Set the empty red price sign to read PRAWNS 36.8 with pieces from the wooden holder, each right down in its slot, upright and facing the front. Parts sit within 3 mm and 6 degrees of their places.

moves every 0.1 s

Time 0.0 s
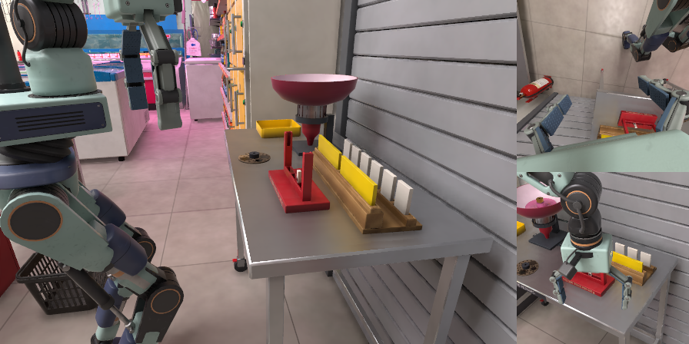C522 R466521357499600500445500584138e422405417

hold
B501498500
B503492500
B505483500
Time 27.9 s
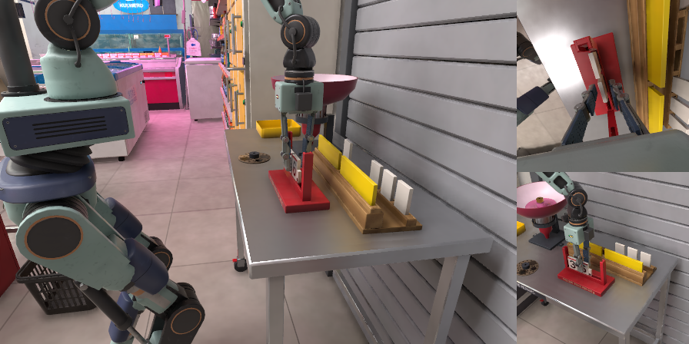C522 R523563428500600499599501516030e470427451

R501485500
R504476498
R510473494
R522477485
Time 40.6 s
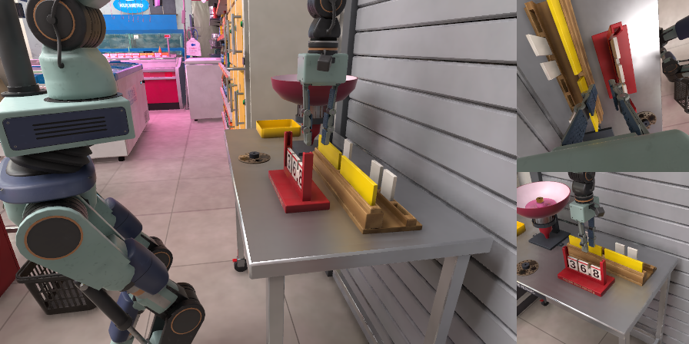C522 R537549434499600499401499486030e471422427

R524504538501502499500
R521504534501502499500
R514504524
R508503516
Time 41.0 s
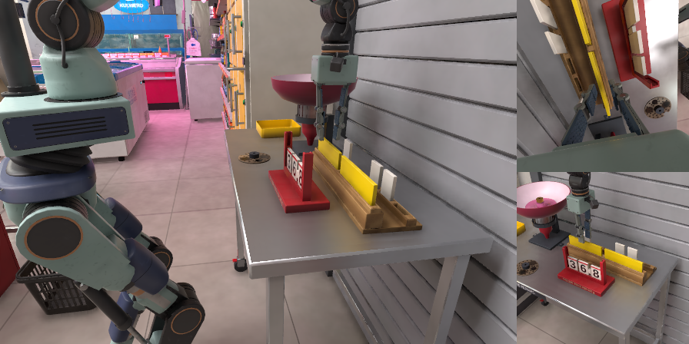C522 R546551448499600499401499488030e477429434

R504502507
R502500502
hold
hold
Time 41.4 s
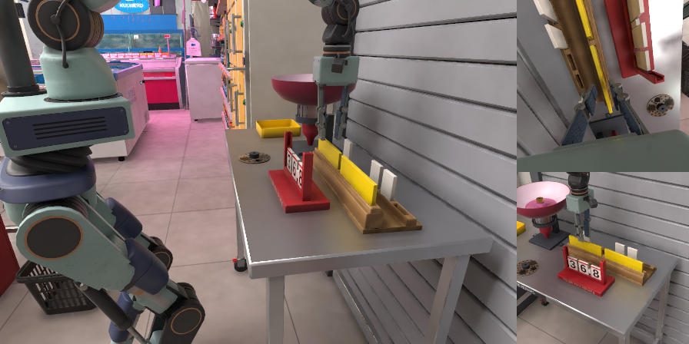C522 R547551450499600500401499488030e477430435

R500504500500500500497
R500510500500500500491
R500518500
R500521500500500500496
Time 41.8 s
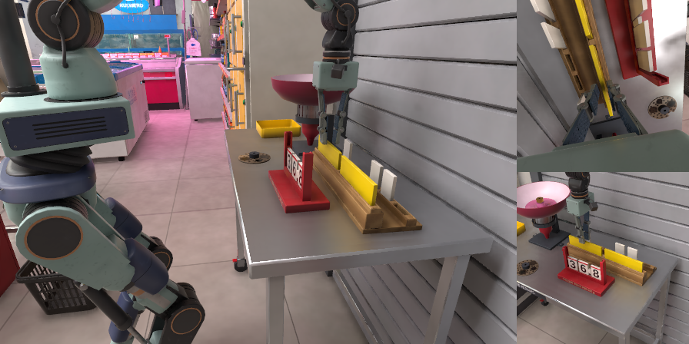C522 R547555450499600500401499488021e479432435

R500518500
R499513500
R500506500
R500502500
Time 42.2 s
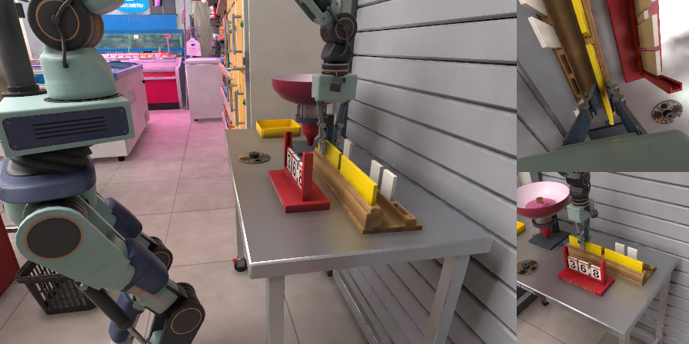C522 R547561450499600500401499488018e481435435

hold
R500500500500501500482
hold
R500500500500500500500
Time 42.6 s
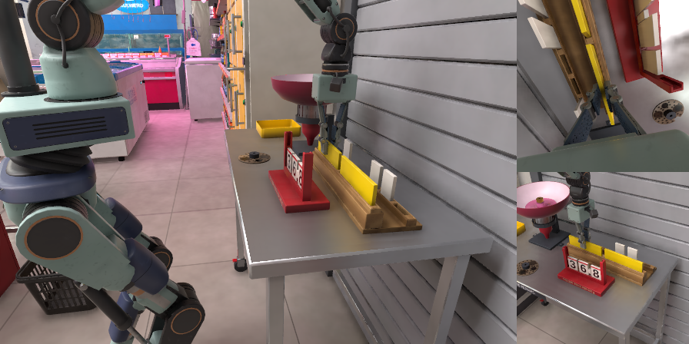C522 R547561450500600500401500489008e481435435

hold
hold
hold
hold
hold
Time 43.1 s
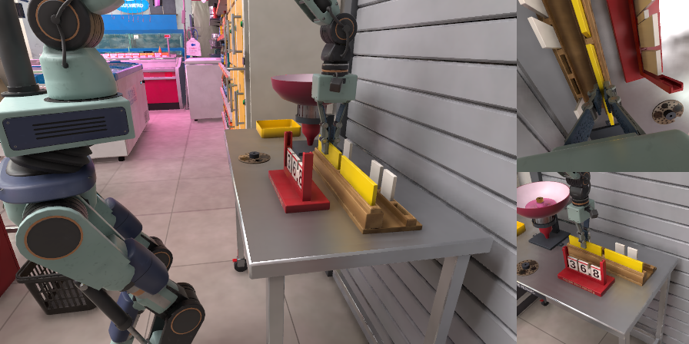C522 R547561450500600500401500489007e481435435

R500492500
R500485499500501500500
R498482497500505500500
R497483495500511500500
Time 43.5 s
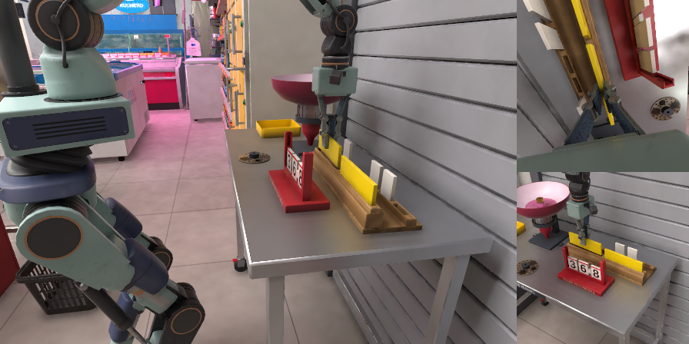C522 R546556449500600500400500492007e479432435

R497487495500515500500
R497491495500518500500
R497494495500519501500
R498494495500519500500
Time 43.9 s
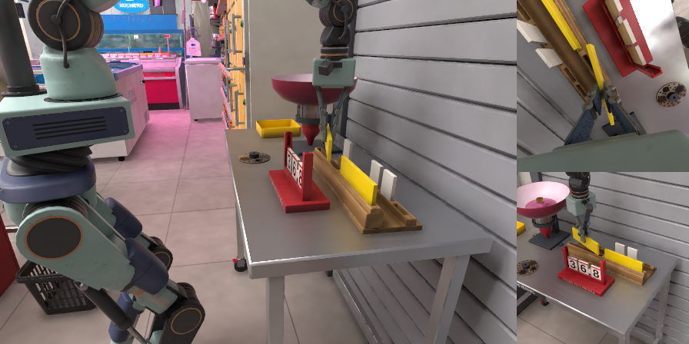C522 R545552447500600500402500518007e476429436

R498494496500519500500
R497494495500519500500
R496494495500519500500
R497494495500519500500
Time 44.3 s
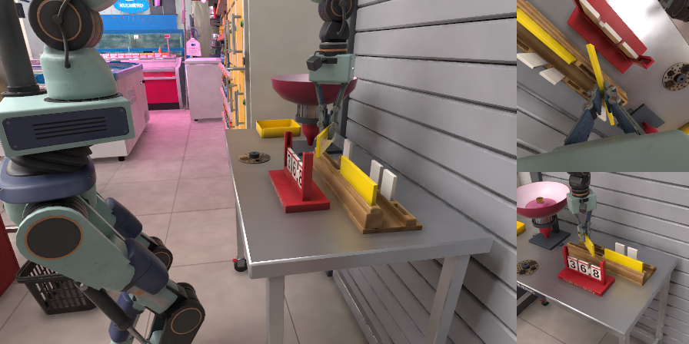C522 R544550445500600500411500545007e474427437

R497494495500519500500e495496507
R496495494500518501500
R496494495500518501500
R496494495500519500500
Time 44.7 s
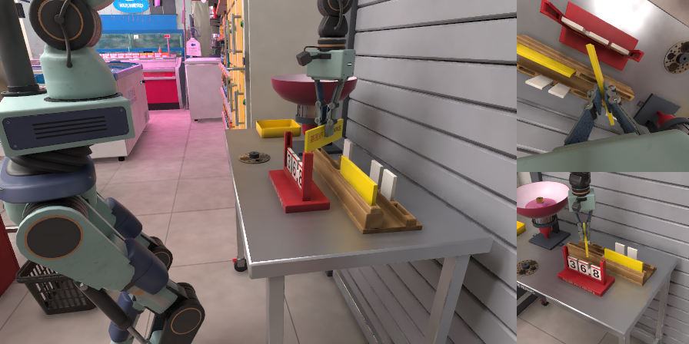C522 R542547443500600500427500568007e472425439

R496495495500519500500
R496495495500519500500
R496495495500519500500
R496494495500519500500
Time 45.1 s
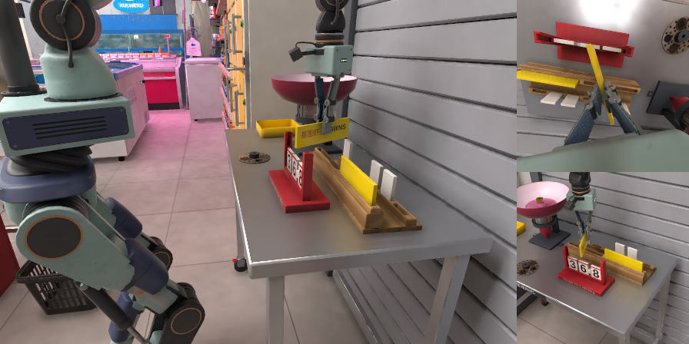C522 R540545441500600501449500586007e469423440

R495494495500519500500
R495495495500519500500
R496495495500519500500
R496495496500519501500
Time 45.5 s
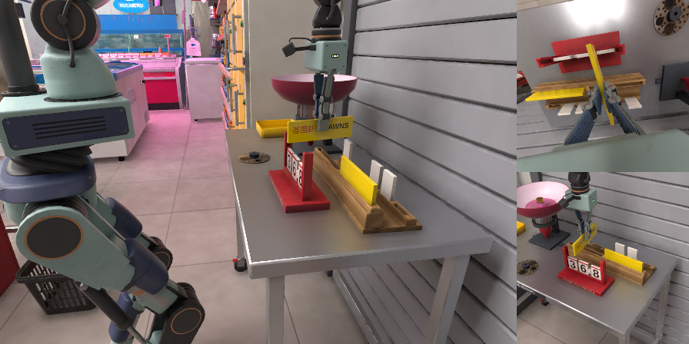C522 R538543439501600500476500597007e467421441

R495495495500519501500
R495495495500518500500
R496495495500518500500
R496495495499519500500
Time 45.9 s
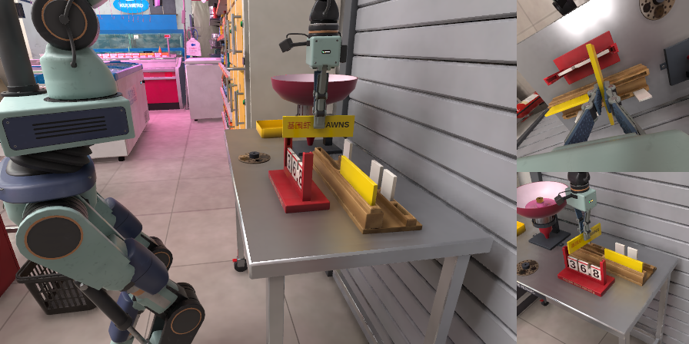C522 R536540437501600500504500600007e465419443

R495495495500519500500
R495495495500519500500
R495495495500519500500
R495496496500519500500
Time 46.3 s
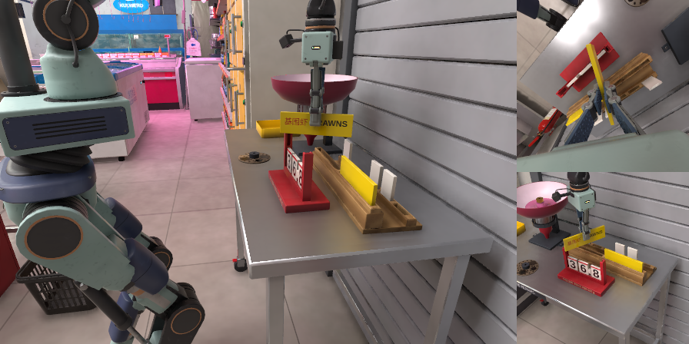C522 R534538434501600500533500594007e462418444

R494497495500519500500
R494497495500519500500
R494497495499519500500
R494497495499519500500
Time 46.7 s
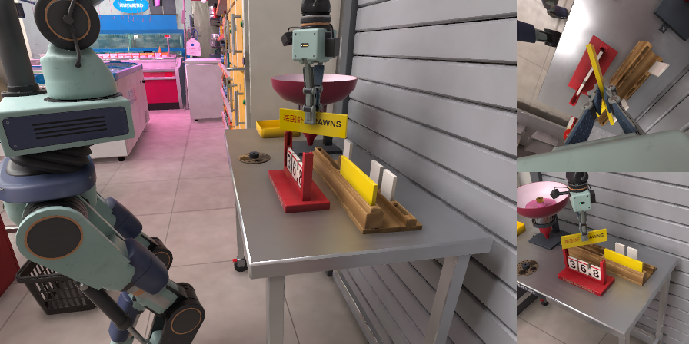C522 R531537432501600499559500581007e460417446

R494497495500518500500
R493498495500519501500
R493499496500519501500
R494500495500519500500e496500507
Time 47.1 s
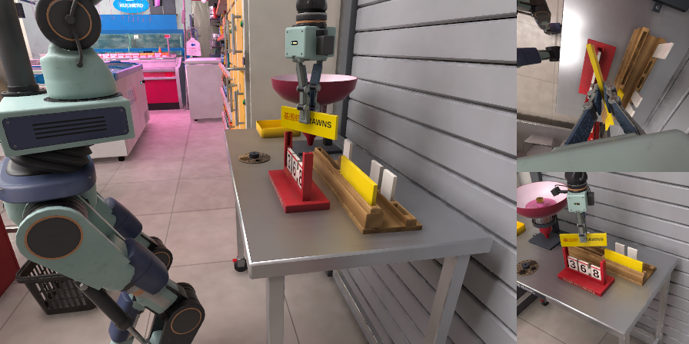C522 R528536431500600499579500561007e458416447

R493500495500518500500
R492500496500519500500
R493500496500519500500
R493501496500519500500
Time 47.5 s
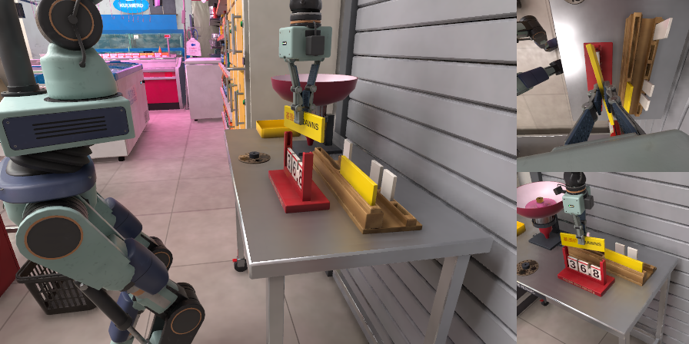C522 R525536429500600499593500536007e456416450

R493502496500517500500
R493502496499514500500
R496501497499509500500
hold
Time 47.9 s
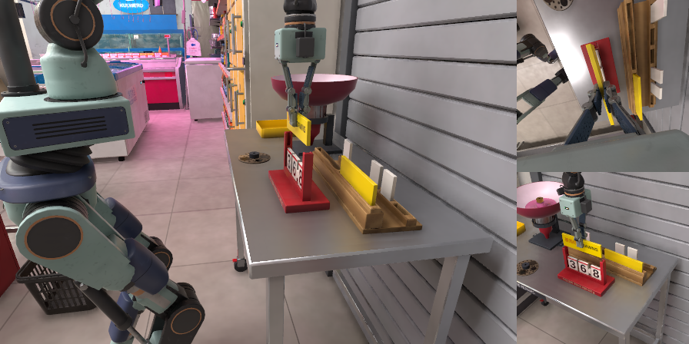C522 R523537427501600498599500516007e455415451

hold
R500502500501499501500
R500505499502499501500
R501507499
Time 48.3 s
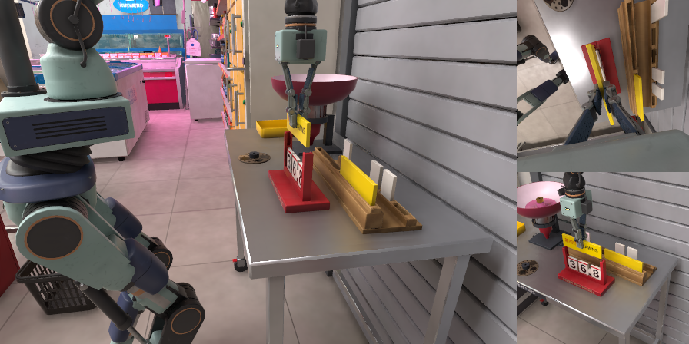C522 R523538427499600499599501516007e456416451

R500507499
R500508500
R500508500
R500510500
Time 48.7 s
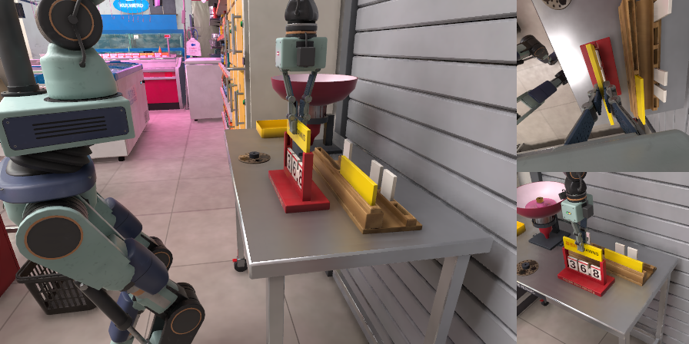C522 R523542427499600500599501516007e458417451

R500512500
R500513500
R499512500
R499511500
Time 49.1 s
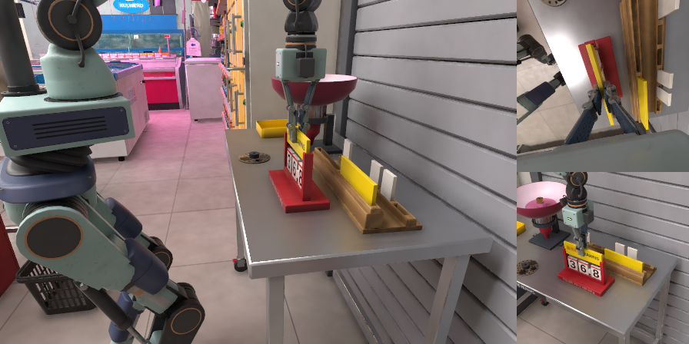C522 R523547427499600500599501516007e461420451

R500509500
R500505500
hold
hold
R500500500
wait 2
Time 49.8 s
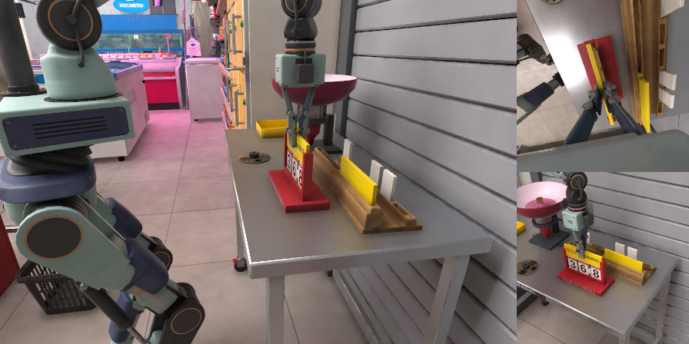C522 R523549427500600500599500516007e462421451

hold
R500500500500500500523
hold
hold
hold
